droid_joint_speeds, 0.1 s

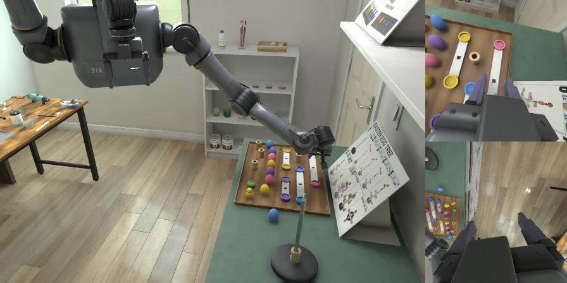R joints 149 3 -108 112 -50 49 -153, 316 55 522, 0 0 -100, 0 -100 0, 94. L joints 3 39 22 48 53 -92 68, 148 784 84, -59 24 -77, 38 92 0, 41. Torso joints 688. Base. Camera 1252 144 816, -87 14 -48, 17 99 -1

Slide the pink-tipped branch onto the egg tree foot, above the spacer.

[0.00, 0.00, 0.00, 0.00, 0.00, 0.00, 0.00, 0.00, -0.02, 0.00, 0.02, 0.01, 0.00, 0.00, -0.01, 0.56, 0.000, 0.000, 0.000, 0.00]
